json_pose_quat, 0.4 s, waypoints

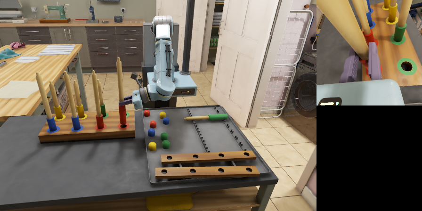R 619 -272 1031, -2 -97 -26, -100 2 0, 19. Base. Camera 1456 -220 1478, -86 11 -49, 12 99 1
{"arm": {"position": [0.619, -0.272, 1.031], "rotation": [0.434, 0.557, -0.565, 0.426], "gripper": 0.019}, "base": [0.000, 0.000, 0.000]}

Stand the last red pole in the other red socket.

{"arm": {"position": [0.622, -0.273, 1.015], "rotation": [0.433, 0.561, -0.565, 0.423], "gripper": 0.000}}
